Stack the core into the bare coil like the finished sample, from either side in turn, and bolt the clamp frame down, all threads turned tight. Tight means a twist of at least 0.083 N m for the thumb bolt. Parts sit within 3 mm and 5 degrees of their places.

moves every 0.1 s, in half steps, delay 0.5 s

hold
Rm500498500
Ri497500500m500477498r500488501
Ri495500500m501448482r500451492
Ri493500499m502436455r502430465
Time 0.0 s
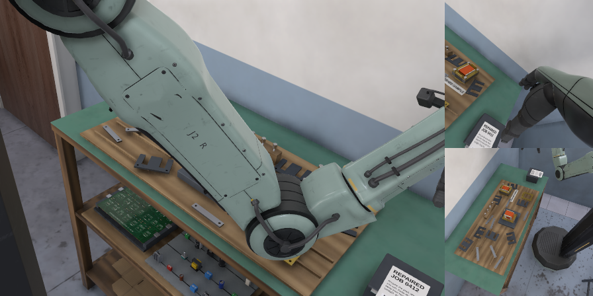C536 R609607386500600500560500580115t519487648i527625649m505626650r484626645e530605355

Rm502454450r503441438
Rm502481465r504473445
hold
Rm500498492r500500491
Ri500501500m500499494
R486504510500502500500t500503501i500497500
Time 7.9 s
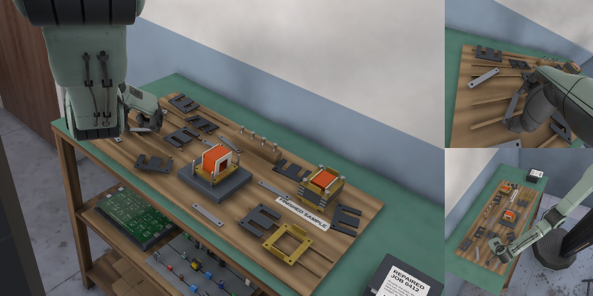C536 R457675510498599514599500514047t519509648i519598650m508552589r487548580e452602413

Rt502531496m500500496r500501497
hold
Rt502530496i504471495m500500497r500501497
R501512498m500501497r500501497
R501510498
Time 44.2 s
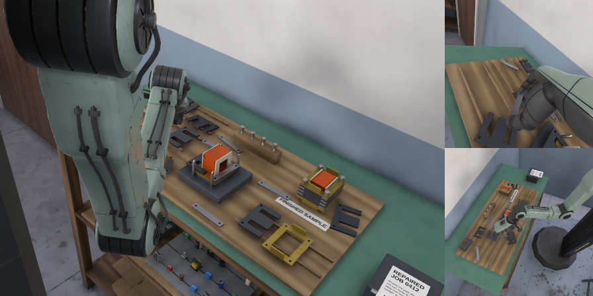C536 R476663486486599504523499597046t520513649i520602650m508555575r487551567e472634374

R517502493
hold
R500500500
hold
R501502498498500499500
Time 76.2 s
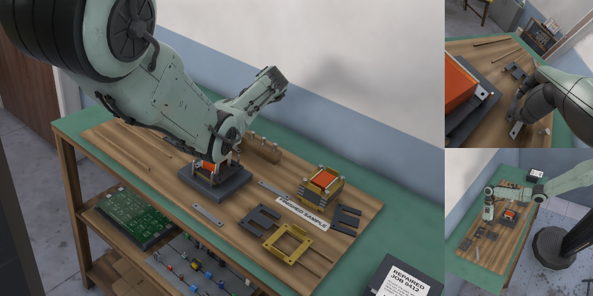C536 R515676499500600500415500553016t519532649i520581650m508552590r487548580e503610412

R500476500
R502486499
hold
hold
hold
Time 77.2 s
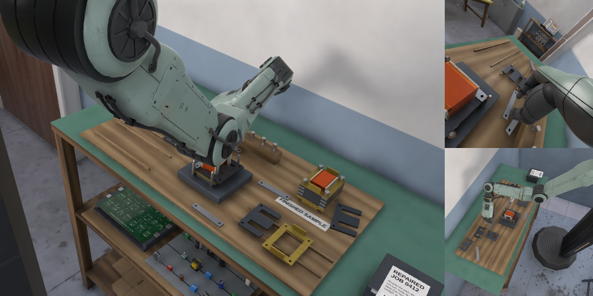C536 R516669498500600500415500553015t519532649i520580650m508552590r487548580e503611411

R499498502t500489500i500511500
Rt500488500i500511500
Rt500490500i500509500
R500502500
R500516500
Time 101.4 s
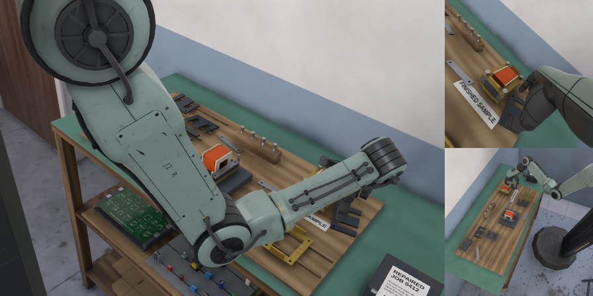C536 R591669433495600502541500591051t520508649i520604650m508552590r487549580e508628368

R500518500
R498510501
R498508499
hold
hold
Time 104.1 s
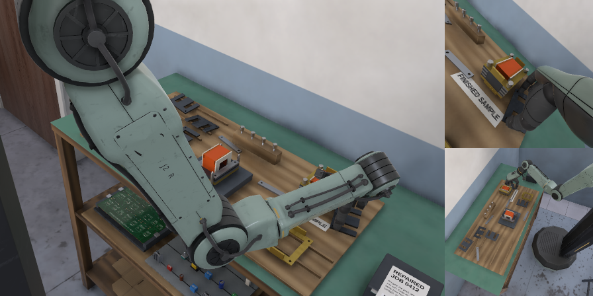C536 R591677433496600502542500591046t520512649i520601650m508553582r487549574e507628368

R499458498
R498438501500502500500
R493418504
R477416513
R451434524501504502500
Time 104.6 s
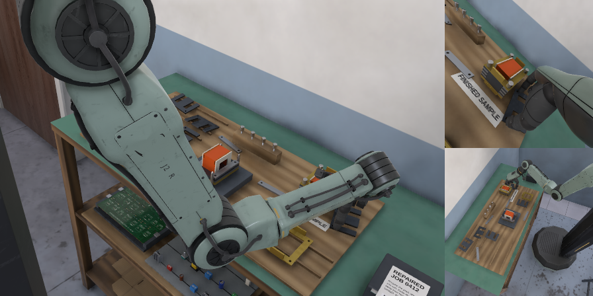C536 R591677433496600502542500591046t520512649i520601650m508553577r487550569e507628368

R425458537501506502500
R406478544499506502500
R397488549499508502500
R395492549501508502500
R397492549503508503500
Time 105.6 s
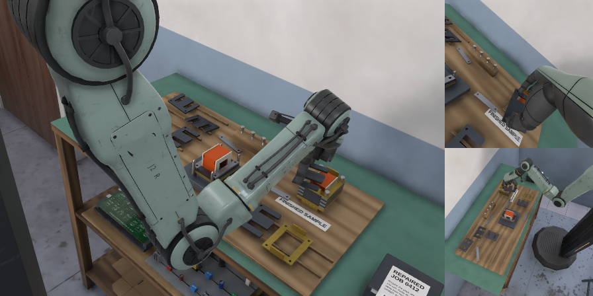C536 R563653446495600503550500587046t520512649i520601650m508554576r486551567e493632369

R397496549502508501500
R395496549502508501500
R397500547501508504500
R399502548501508504500
R408514544502506501500
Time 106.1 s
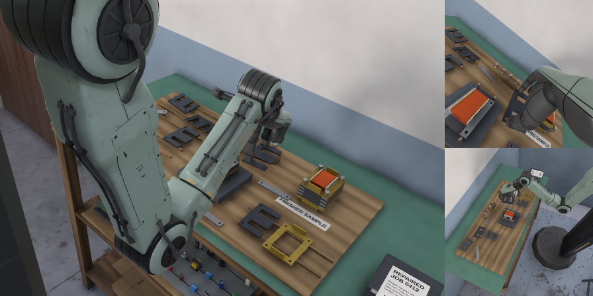C536 R534651460494600504557500582046t520512649i520601650m508554576r486551567e481635368

R427532535502504501500
R450544522501504502500
R475542509501502502500
R494528502
R500512500
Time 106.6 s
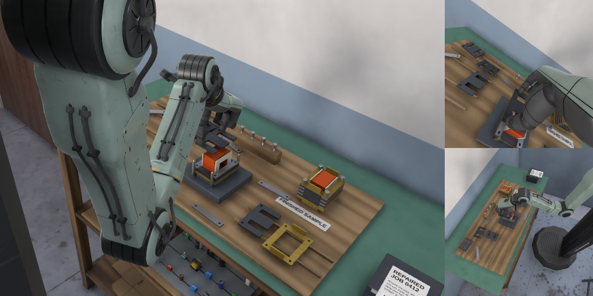C536 R506651474493600506564500577046t520512649i520601650m508554576r486551567e475635372

hold
hold
hold
R507504494
R511512489
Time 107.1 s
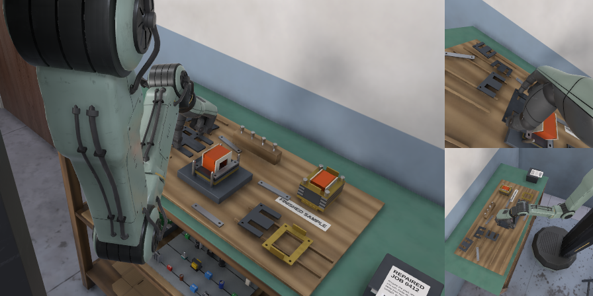C536 R494660480492599507566500575046t520512649i520601650m508554576r486551567e472635371

R517512485500502500500
R520506484
R520502482
R520502482
R520500482
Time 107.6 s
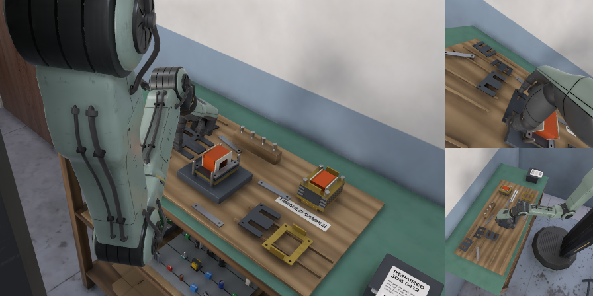C536 R494662479492599507566500575046t520512649i520601650m508554576r486551567e472635370

R520498482
R520500484
R515502488
R510502491
R505500495
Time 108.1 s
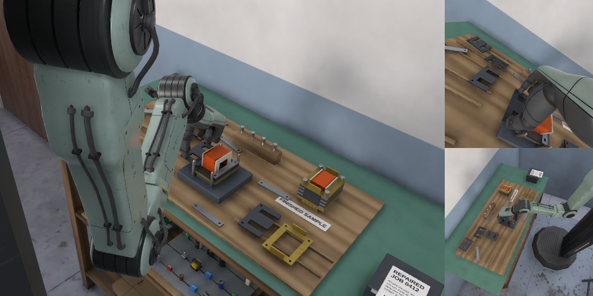C536 R499664475492599507567500574046t520512649i520601650m508554576r486551567e472636366

R501500498
hold
hold
hold
R500500500t502527496i502473497m500500501r500500501
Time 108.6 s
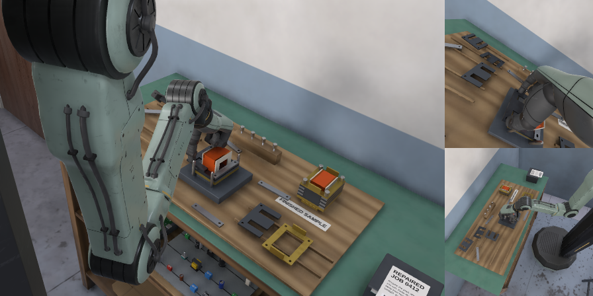C536 R504664471492599507567500575046t520512649i520601650m508554576r486551567e472636363

R500502500t501514499i501486500m500499506r501499505
Rt500498500i500501500m500498509r501499506
Rt499493500i499507500m500500507r501496509
Rt499491500i499508500m500500507r500498508
Rt499491499i499508499m500500505
R500500500t499493499i500504499m500500504
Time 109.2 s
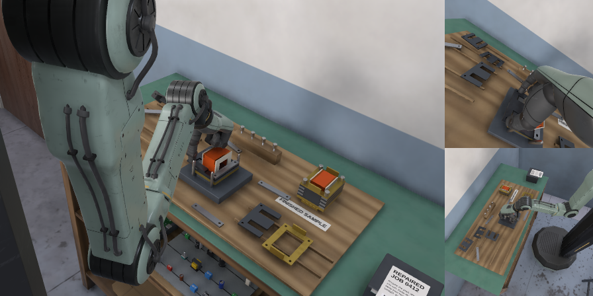C536 R504664471492599507567500574046t520512649i520601650m508554576r486551567e472636362

R498494501t499499500i500501500r500501501
R497484503t500506501i501494501m500500499r500501499
R495466505t500502500i500498500m500500501r500501500
R493448506t500501500i500499500
R495434504m500500501r500500501
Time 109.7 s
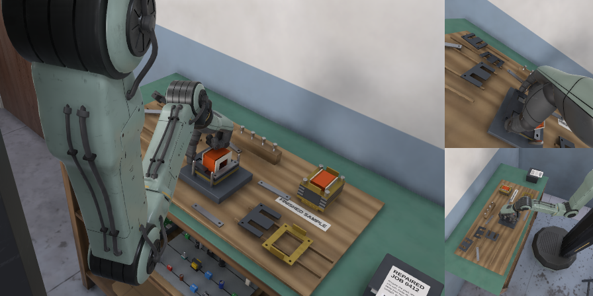C536 R504664471492599507567500574057t520505649i519608650m508552588r487548579e472636362

R497428503
R499440502
R501460502
R502482499
hold
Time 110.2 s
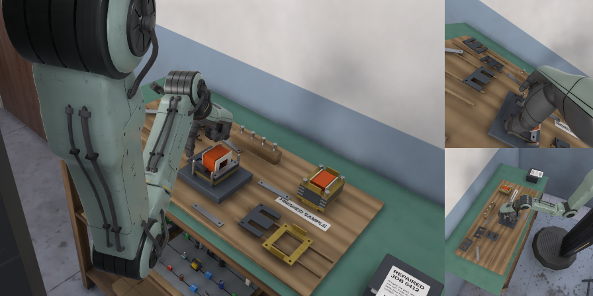C536 R503659472492599507567500574055t519506649i519606650m508552589r487549579e473636366

R500500500
hold
hold
R500500500 B500500503
B500500507
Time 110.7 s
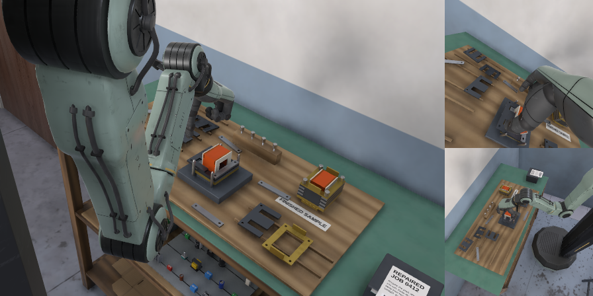C536 R502644472492599507567500574056t519505649i519607650m508552590r487549580e474635372

B500500512
B500500518
B500500523
R498500501 B500500528
B500500532
B500500536
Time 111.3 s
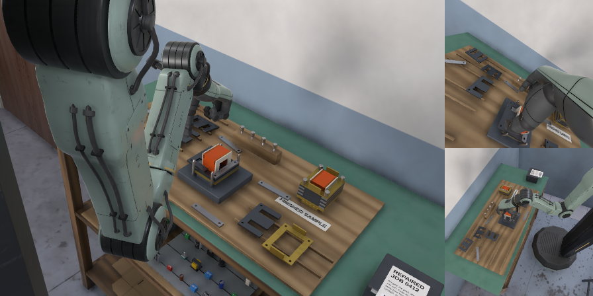C536 R501644473492599507566500575056t519505649i519607650m508552590r487549580e474635373

B500500540
B500500545
B500500548
R498500501 B500500552
B500500555
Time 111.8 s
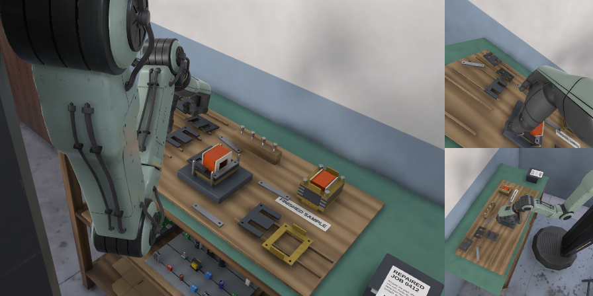C536 R486644477491599506558500582056t519505649i519607650m508552590r487549580e470635374

B500500558
B500500560
B500500563
B500500565
B500500566
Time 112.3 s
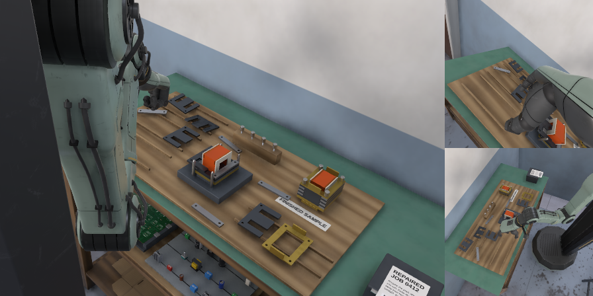C536 R459644480490599504541500591056t519505649i519607650m508552590r487549580e463635376

B500500567
B500500569
B500500569
B500500569
B500500568
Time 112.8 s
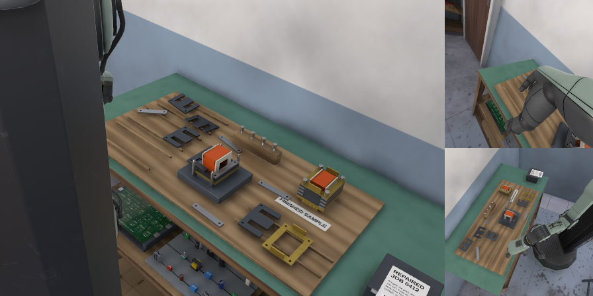C536 R424644476490599502518500598056t519505649i519607650m508552590r487549580e453635376

B500500568
B500500567
B500500565
B500500563
B500500561
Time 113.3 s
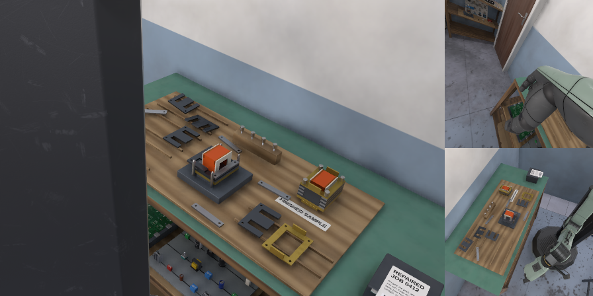C536 R388644462490599499491500600056t519505649i519607650m508552590r487549580e443635374

B500500559
B500500556
B500500553
B500500550
B500500546
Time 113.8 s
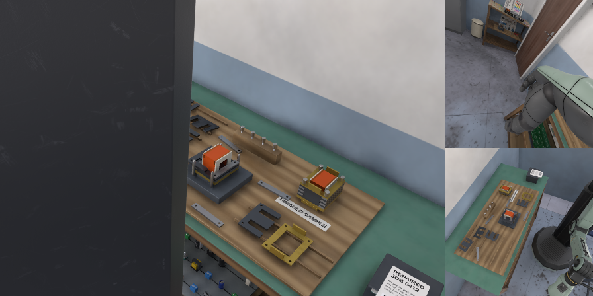C536 R359644440490599497467500594056t519505649i519607650m508552590r487549580e433635369

B500500542
B500500538
B500500533
B500500528
R502500501 B500500524
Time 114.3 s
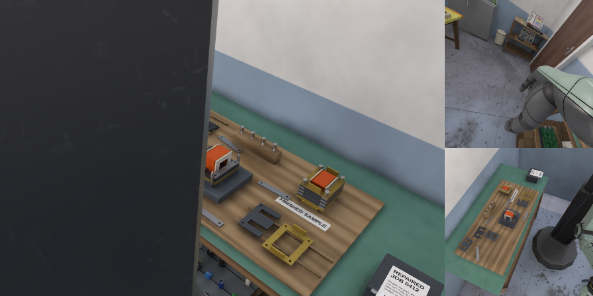C536 R339644418491599495448500585056t519505649i519607650m508552590r487549580e427635363

B500500519
B500500514
R501500502 B500500509
B500500504
B504500501
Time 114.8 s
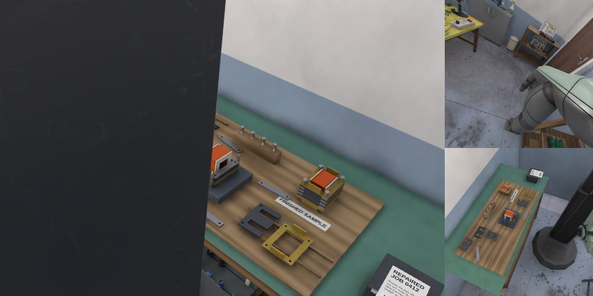C536 R329644401492599493437500578056t519505649i519607650m508552590r487549580e423635358

B511500500
B520500499
B529500499
B537500500
B543500500
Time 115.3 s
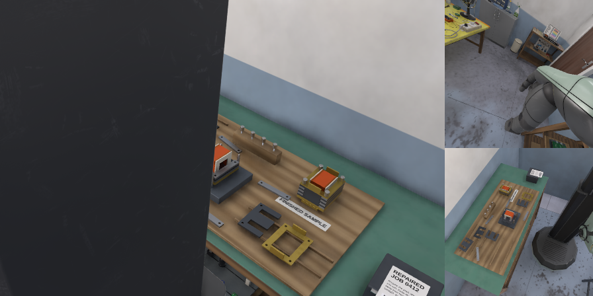C536 R327644396492599493434500575056t519505649i519607650m508552590r487549580e423635357

B549500499
B554500499
B558500500
B559500500
B559500499
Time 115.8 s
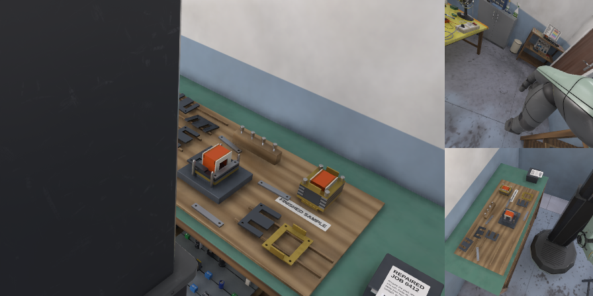C536 R316644407492599493434500575056t519505649i519607650m508552590r487549580e413635365

B558500499
B556500500
B552500500
B547500500
B541500500
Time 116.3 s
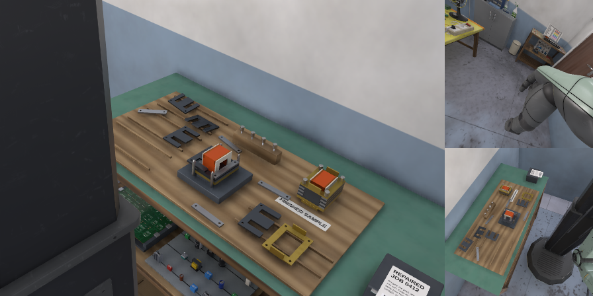C536 R294644429492599493434500575056t519505649i519607650m508552590r487549580e392635387

B533500500
B525500499
B516500499
B507500500
B501500497
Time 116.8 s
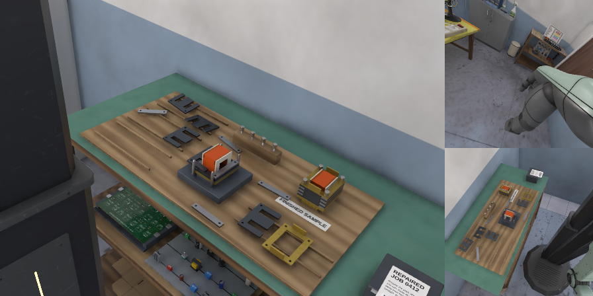C536 R273644449492599493434500575056t519505649i519607650m508552590r487549580e370635407

B500500489
B500500479
R499500504 B500500470
B500500462
B500500454
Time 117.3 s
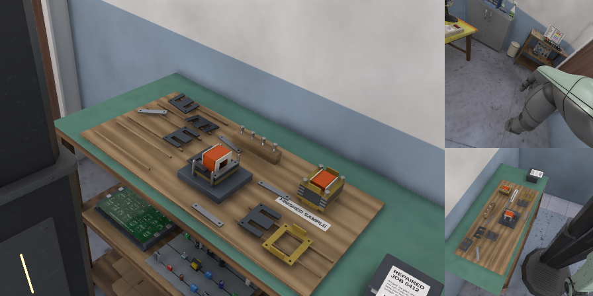C536 R266644457492599493434500575056t519505649i519607650m508552590r487549580e361635416

B500500448
B500500443
R501500502 B500500440
B500500438
B500500437
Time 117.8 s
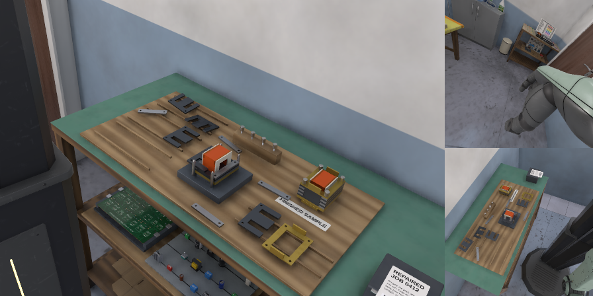C536 R273644470492599494443500582056t519505649i519607650m508552590r487549580e363635419

B500500437
B500500439
B500500443
B500500447
B500500453
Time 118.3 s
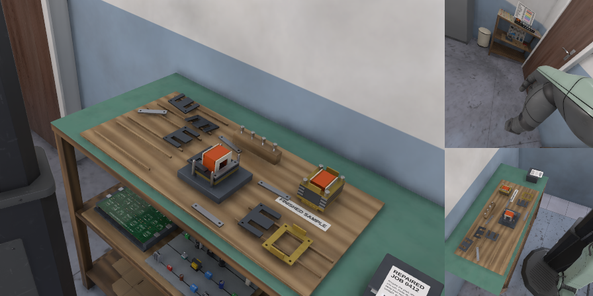C536 R294644496490599496463500593056t519505649i519607650m508552590r487549580e369635426

B500500461
R499500498 B500500469
B500500477
B500500486
R498500499 B500500494
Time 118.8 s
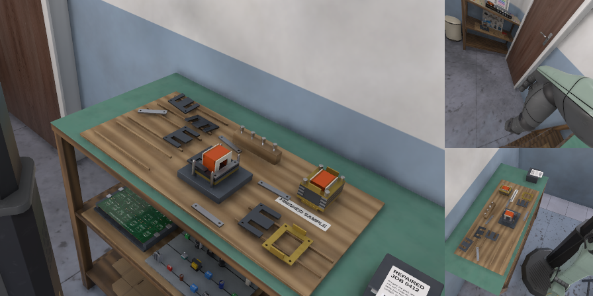C536 R319644517490599498485500599056t519505649i519607650m508552590r487549580e377635431

hold
hold
R504500501500502500500
R526504503501510502500t500503500i500497500
R552508507501520502500t500505500i500495500m500500499r500500499
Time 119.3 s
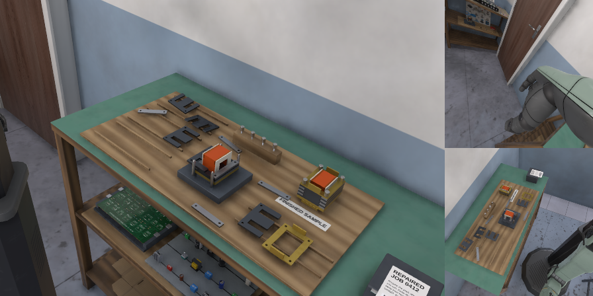C536 R331644523489599499494500600056t519505649i519607650m508552590r487549580e381635433

R577512510502530501500t500501500i500499500r500499500
R594514511504538501500t500501500i500499500
R603516511505542503500
R605518513502542501500m500500501
R605518513502542501500
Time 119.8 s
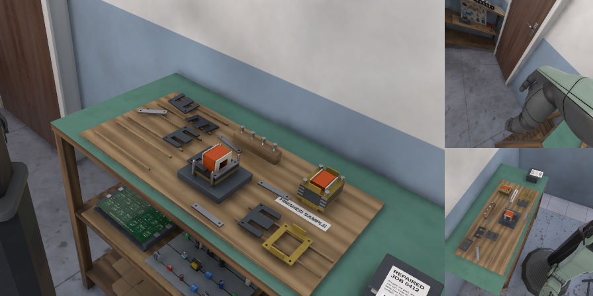C536 R333644523489599500497500600055t519505649i519607650m508552590r487549580e382635432

R606516515504544501500
R605516513504544499500
R603516513504542499500
R603518513506542498500
R603518513505542496500
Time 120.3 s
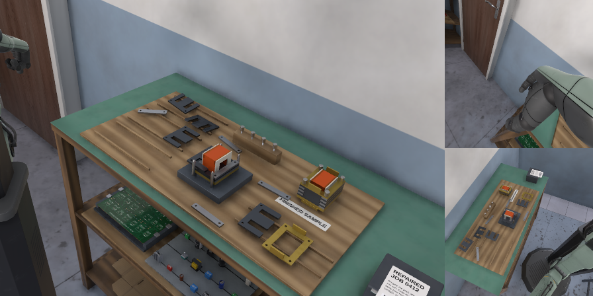C536 R361649527487599507536498593051t519508649i519604650m508552590r487548580e389636424

R603516513503542497500
R603516513504544499500
R603518513505544496500
R604516515505542496500
R602516516505542496500
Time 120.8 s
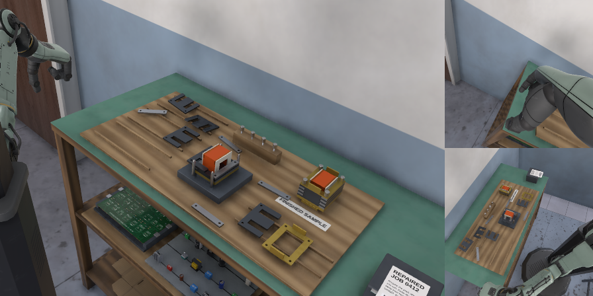C536 R391654530491598516570495571051t519508649i519604650m508552590r487548580e392637420

R602516516503544495500
R602516516503544495500
R602516516503542495500
R597516515503540495500
R589514513503538497500
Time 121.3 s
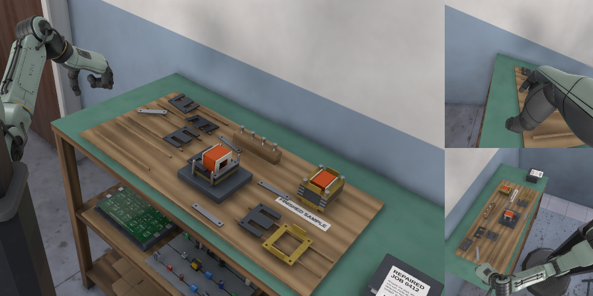C536 R417658533498598521591493541051t519508649i519604650m508552590r487548580e393636425

R567510509503528497500
R541504507501518496500
R520500505
hold
hold
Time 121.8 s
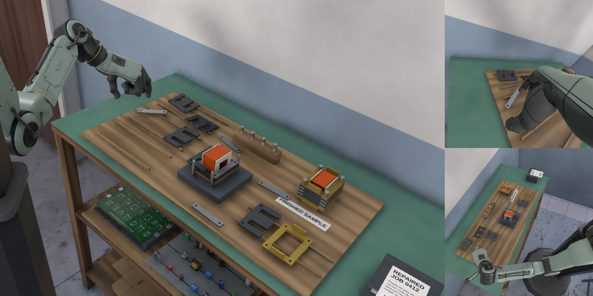C536 R448663537510597523600490499051t519508649i519604650m508552590r487548580e397634437

hold
R505516503500502500500
R512532505
R516538506502504501500
R516540506
R511534503
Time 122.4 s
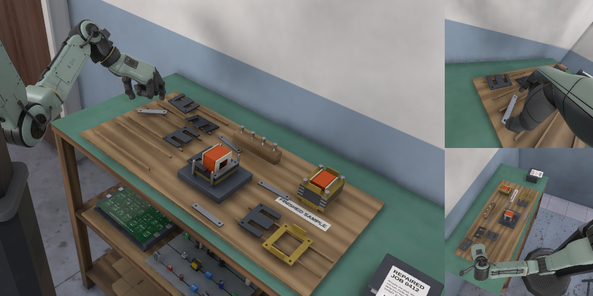C536 R456664538514597522599489487051t519508649i519604650m508552590r487548580e399632444

R507524502
R502514501
R501508502
hold
hold
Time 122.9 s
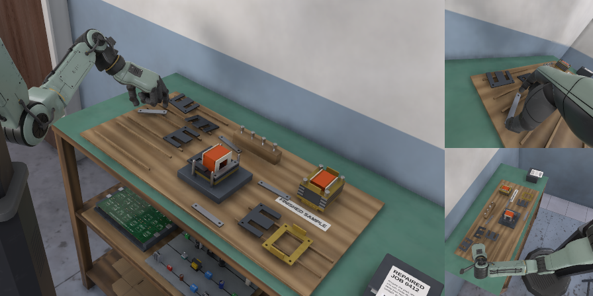C536 R459671539514596522598489485051t519508649i519604650m508552590r487548580e400632444

Rt500501500i500499500
Rt500505500i500495500
Rt500508500
Rt501505500
Rt500504500i500495500
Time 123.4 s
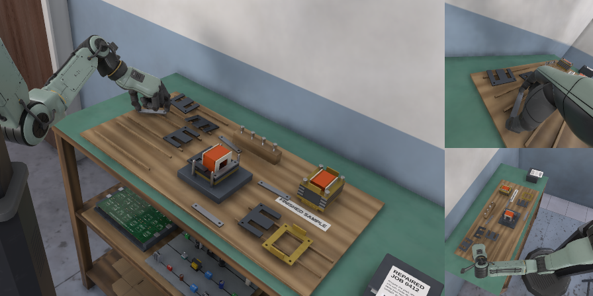C536 R460675540514596523598489485051t519508649i519604650m508552590r487548580e401632445

Rt500499500i500495500
Ri500499500
Rt501510500i502490500m500500498r500501498
Rt502522498i503479498m500499496r500500496
Rt502531496i503471496
Rm500500496r500500496
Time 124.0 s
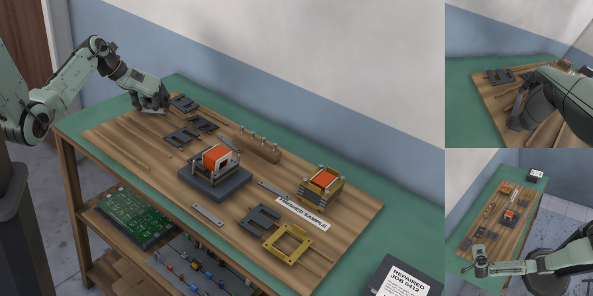C536 R461675540514596523598489485047t519510649i519600650m508552590r487548580e401632445

Rm500500496r500500497
Rm500500496r500500497
Rm500500496r500500497
hold
Rm500500496r500501497
R500504500
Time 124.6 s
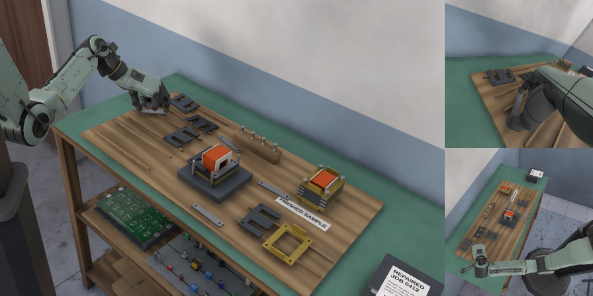C536 R461675540514596523598489485046t519511649i519600650m508552585r487548575e401632445

R500502500m500501497r500501497
R500496500
R499486498m500501498r500501498
R501472496
R506460490498496501500m500501499r499502499
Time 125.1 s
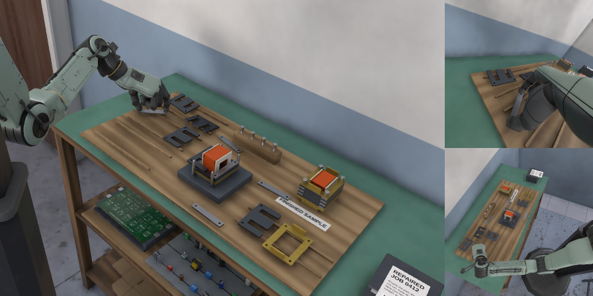C536 R461675540514596523598489485046t519511649i519600650m508552579r487549570e401632445

R521458469499486502500
R535464447499476502500
R548474427497468503500
R556484416497464503500
R553490415499464502500
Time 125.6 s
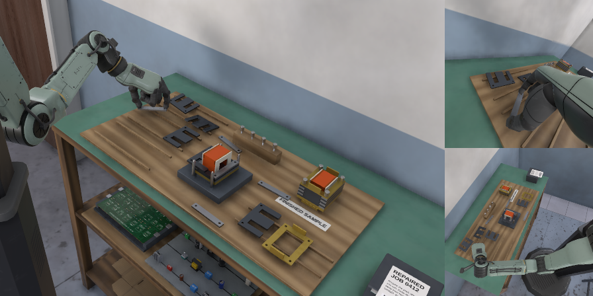C536 R461671539514596522598489485047t519511649i519600650m508553576r487550568e401632445

R551490420497466503500
R550490424497466503500
R548492427496466501500
R548492427496468499500
R548492425496468501500
